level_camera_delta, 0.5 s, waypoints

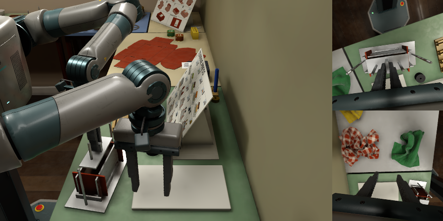R -39 511 479, 0 100 0, -98 0 19, 60. L -229 612 753, -1 100 0, 18 0 98, 11. Base. Camera 758, -1 54 84, 100 1 0

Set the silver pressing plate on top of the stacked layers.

R500500501 L501505500500500500496 B500500500
